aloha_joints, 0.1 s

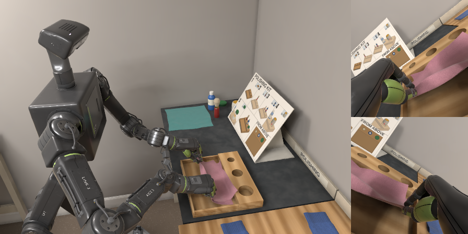R joints 49 54 -81 115 -5 -49 88, 512 -163 63, 39 17 -90, 91 10 41, 0, tips 15 38 125, 17 52 126, 6 45 63, -10 43 56, -22 42 51. L joints 23 13 -55 110 -27 -82 62, 490 35 64, 41 4 -91, -91 -11 -41, 0, tips 16 -40 125, 16 -54 126, 7 -45 63, -10 -43 56, -22 -42 51. Torso joints 439. Base. Camera 404 -964 880, 0 86 -51, 100 -3 -7
[0.399, 0.231, -0.955, 1.914, -0.473, -1.429, 1.081, 0.00, 0.016, -0.040, 0.125, 0.016, -0.054, 0.126, 0.007, -0.045, 0.063, -0.010, -0.043, 0.056, -0.022, -0.042, 0.051, 0.851, 0.941, -1.408, 2.000, -0.083, -0.848, 1.542, 0.00, 0.015, 0.038, 0.125, 0.017, 0.052, 0.126, 0.006, 0.045, 0.063, -0.010, 0.043, 0.056, -0.022, 0.042, 0.051, 0.439, 0.000, 0.000, 0.000]

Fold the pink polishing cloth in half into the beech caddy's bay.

[0.344, 0.240, -0.981, 1.941, -0.513, -1.439, 1.100, 0.00, 0.016, -0.053, 0.121, 0.018, -0.041, 0.122, 0.007, -0.044, 0.063, -0.010, -0.043, 0.056, -0.021, -0.041, 0.051, 0.804, 0.966, -1.423, 2.036, -0.135, -0.859, 1.578, 0.00, 0.016, 0.051, 0.121, 0.018, 0.041, 0.122, 0.006, 0.044, 0.063, -0.010, 0.044, 0.055, -0.021, 0.041, 0.051, 0.439, 0.000, 0.000, 0.000]
